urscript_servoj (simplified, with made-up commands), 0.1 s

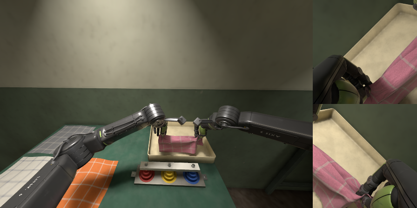R joints 108 52 -106 106 -108 57 -130, 541 -199 909, 1 2 -100, 98 20 2, 0, tips 10 43 120, 21 48 125, 4 58 123, -12 49 122, -28 49 109. L joints 78 15 -67 93 47 -90 57, 544 -16 910, 0 -1 -100, -98 20 0, 0, tips 16 -50 120, 23 -58 127, 4 -53 125, -12 -48 122, -28 -50 109. Torso joints 306. Base. Camera 115 2 1307, 90 4 -44, 4 -100 0
right: servoj([1.8841, 0.9039, -1.8514, 1.8496, -1.8762, 0.9994, -2.2692])
right: rq_move(255)
right: set_thumb([0.010, 0.043, 0.120])
right: set_index([0.021, 0.048, 0.125])
right: set_middle([0.004, 0.058, 0.123])
right: set_ring([-0.012, 0.049, 0.122])
right: set_little([-0.028, 0.049, 0.109])
left: servoj([1.3682, 0.2609, -1.1721, 1.6239, 0.8183, -1.5723, 0.9953])
left: rq_move(255)
left: set_thumb([0.016, -0.050, 0.120])
left: set_index([0.023, -0.058, 0.127])
left: set_middle([0.004, -0.053, 0.125])
left: set_ring([-0.012, -0.048, 0.122])
left: set_little([-0.028, -0.050, 0.109])
set_torso([0.306])
set_base([0.000, 0.000, 0.0000])

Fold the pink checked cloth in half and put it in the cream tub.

right: servoj([1.8502, 0.8836, -1.8578, 1.8073, -1.8954, 0.9679, -2.2770])
right: set_thumb([0.019, 0.070, 0.106])
right: set_index([0.018, 0.026, 0.113])
right: set_middle([0.004, 0.053, 0.121])
right: set_ring([-0.013, 0.048, 0.121])
right: set_little([-0.027, 0.049, 0.109])
left: servoj([1.3537, 0.2540, -1.1808, 1.5737, 0.8020, -1.5287, 0.9684])
left: set_thumb([0.020, -0.075, 0.105])
left: set_index([0.019, -0.031, 0.114])
left: set_middle([0.005, -0.043, 0.120])
left: set_ring([-0.012, -0.047, 0.122])
set_base([0.000, 0.000, -0.0002])
